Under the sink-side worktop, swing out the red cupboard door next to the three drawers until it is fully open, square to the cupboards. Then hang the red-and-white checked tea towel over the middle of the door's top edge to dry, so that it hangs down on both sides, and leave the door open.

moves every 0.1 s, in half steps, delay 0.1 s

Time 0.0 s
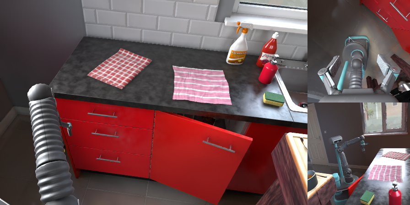C543 R409695403500600500588500547096e443668318

hold
R500494500
R500482500e500482500
R500466500e500464500
R500452500e500456502
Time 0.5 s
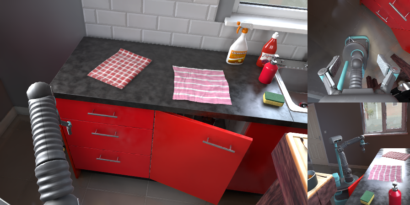C543 R409691403500600500588500547096e443665318

R500448500e499458504
R500454500e498458502
R500458500e500458500
R500462500e500458500
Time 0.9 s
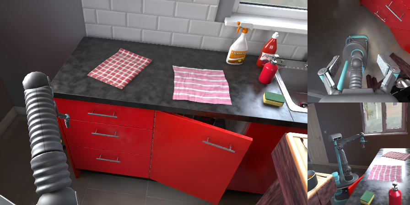C543 R409681403500600500588500547096e443656319

R500468500e502458498
R500480500e501468496
hold
hold
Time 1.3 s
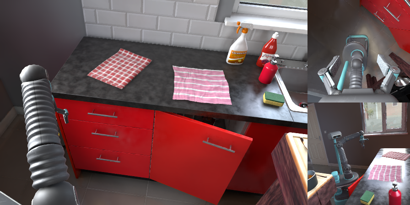C543 R409676403500600500588500547096e443649318

hold
hold
R502500500
R510502503
R525504505500498500495
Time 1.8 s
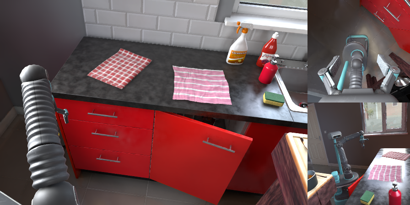C543 R409676403500600500588500547096e443650318

R545506508502494498500
R568508511501492496491
R589512514501490496500
R601514516501488496486
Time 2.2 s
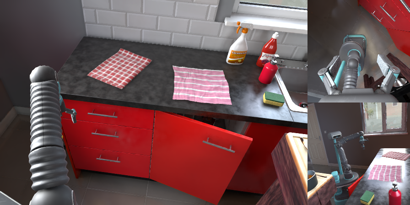C543 R421678405501600501586499551096e441650315

R607514516503488494500
R609516515503488494485
R609518513503488494500
R609518513503488492495
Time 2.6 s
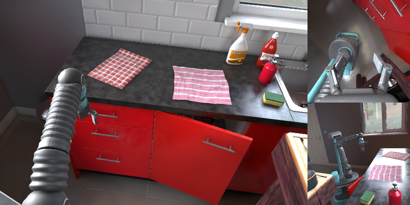C543 R444682408504600503581496559076e436650314

R609518513505488491500
R609518511505488491495
R608518509505486491500
R608518507505486493495
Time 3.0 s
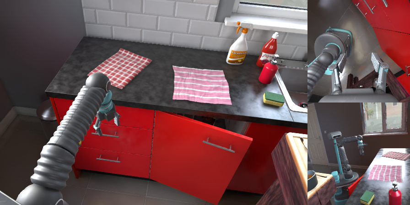C543 R467685411508600506575490566067e433649319

R610520507505488493500
R610520505505488491495
R610520505505488491500
R609518503505488491495
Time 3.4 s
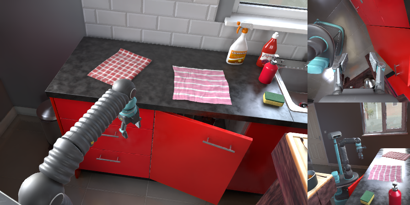C543 R490690412511599511568485572058e434649326

R609520503505488491500
R609520503507488491494
R609520503507488491500
R609520503507488491495
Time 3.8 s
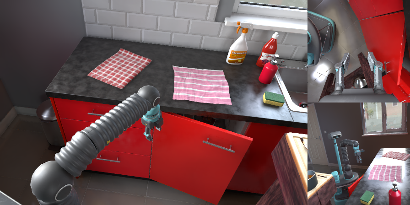C543 R513694413514598516560479577047e441649335

R609520501507488491500
R609522501505488491495
R609522501505488489500
R609522501507488489495
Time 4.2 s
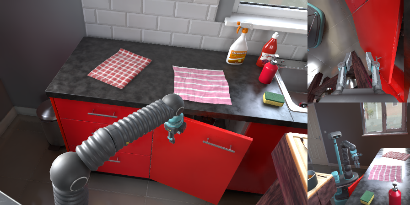C543 R536698413518596521552473581038e452650342

R609520501507488491500
R609522501507488491495
R609522499507488491500
R605520498507490489496
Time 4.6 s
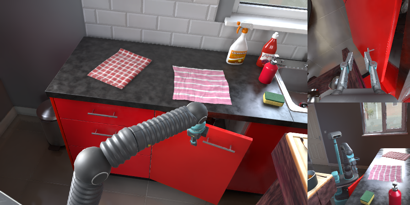C543 R559703413521594527542466584028e467654348

R595520499505490491500
R579514501505492491500
R557510500503494494500
R532506500
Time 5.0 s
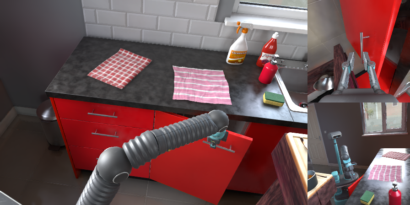C543 R578707413524592532535461585025e479659352

R514504500
R504500501502500498500
R500498500
hold
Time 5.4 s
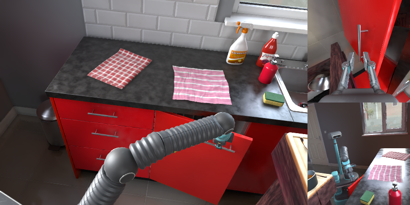C543 R581707413525591533533460585025e480660352

hold
R499506504
R497516510
R496530517
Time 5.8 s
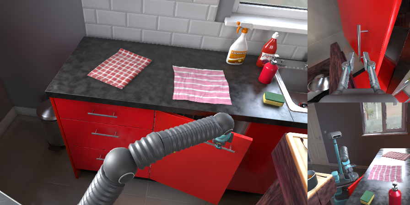C543 R581709414525591533533459585025e480660352

R495540521
R499542522500502500500
R502540518
R506538515
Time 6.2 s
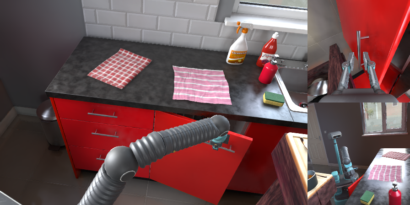C543 R581718419525591533534460585025e481661354

R508534513
R507528509
R505518505
R503510504
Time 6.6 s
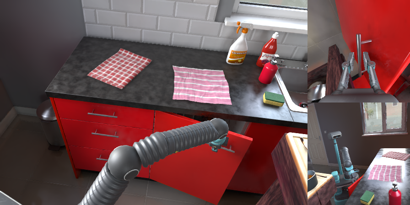C543 R582724421525591533534460585025e483662356

hold
hold
R500498500500500500475
hold
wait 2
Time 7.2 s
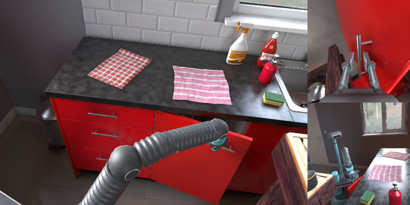C543 R583724421525591533534460585025e483662356

hold
hold
hold
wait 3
R495502495500502500500
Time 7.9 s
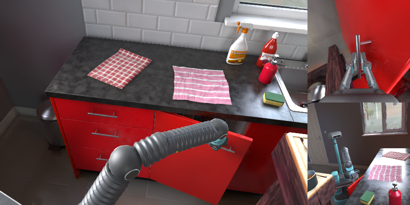C543 R583724421525591533534460585009e483662356

R492502487500504500500
R484502474498508500500
R477502463498514500500
R465502450498520500500
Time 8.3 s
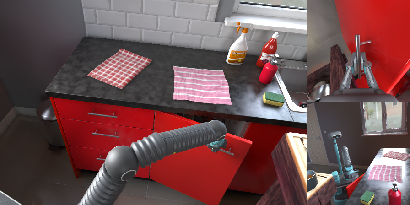C543 R580724416528591531541460582009e479659353

R458502441500524498500
R447502435498528498500
R438502432498530500500
R433500435498530500500
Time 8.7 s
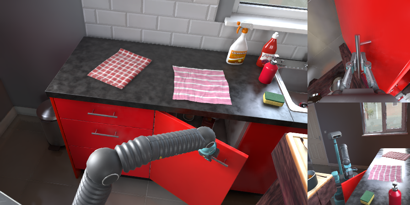C543 R569724402535591523557460572009e465653345

R431500439498530500500
R428500443496530501500
R424500448496532499500
R419500453496532499500
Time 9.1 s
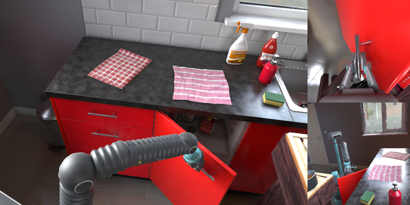C543 R554724390540591513573461556009e448649337

R417500457494532501500
R414500463492532501500
R413500468492532501500
R411500472492532501500
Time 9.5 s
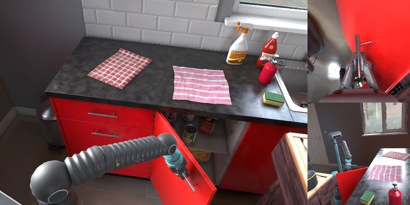C543 R536724381541591499585462537009e434649329

R410500478490532501500
R409500484490534501500
R408500488490534503500
R408500494491532505500
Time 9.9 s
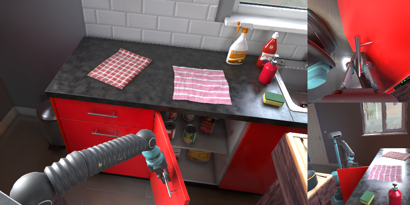C543 R516724377538591483592464515009e427650321

R411500500493532505500
R418500503493530505500
R428498506493526505500
R442498506495520505500
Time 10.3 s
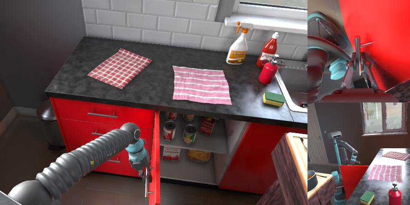C543 R499724378530591471594467495009e428650317

R454498506495516505500
R468498504496510503500
R480498503496506503500
hold
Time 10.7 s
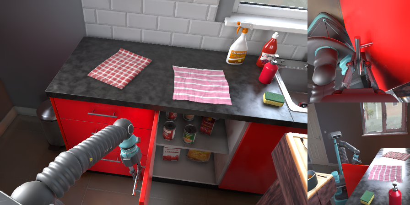C543 R492724379526591467594468487009e429650317

hold
hold
R500500500500500500500
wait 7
R500500500500500500513
hold
hold
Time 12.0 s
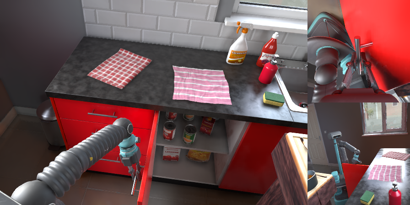C543 R491724379526590466594468486009e430650317

hold
hold
hold
R498496502
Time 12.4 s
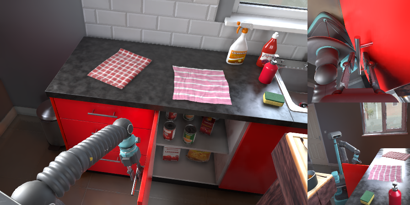C543 R491724379526590466594468486022e430650317

R496488503
R493476507500498502500
R488460514
R485448522
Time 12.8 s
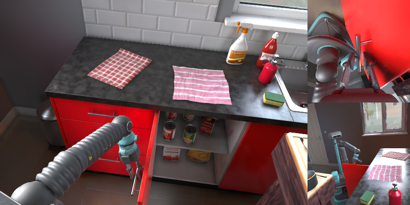C543 R490719381525591467594469487022e430650317

R480442533502502500500
R474442548506502501503
R469444567510504501500
R465448582514506502504
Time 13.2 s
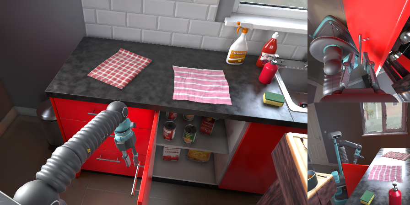C543 R484707391525592470594469484023e433649319

R462452588518506502500
R460454590518506502503
R460456592519506504500
R462458592519506504507
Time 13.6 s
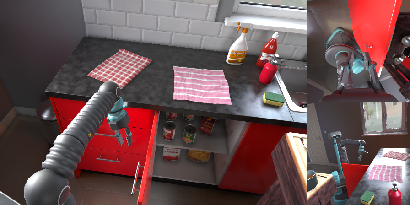C543 R476696410523596481593473476029e437649328

R462458592521506503500
R460460594521506503510
R461460596519506504500
R461464596519506504512
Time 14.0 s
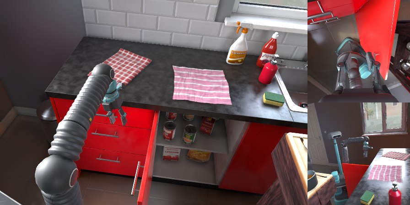C543 R467687430520598493593479469045e439649340

R461468598519506504500
R463470598519506504513
R463474600519506504500
R461478600521506503513
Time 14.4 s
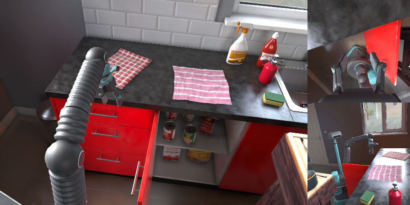C543 R459680450518598505591485462066e440651356

R462484604521506503500
R462486604519506504513
R464490604519506504500
R465492600519506504510
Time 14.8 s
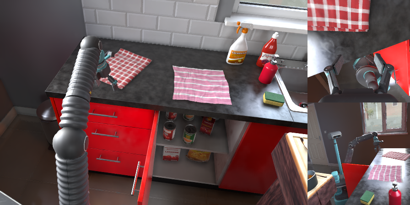C543 R450677472516597517590493457086e439657373

R470494591517506504500
R474496576514504502504
R483498553510502503500
R490498532506502501500
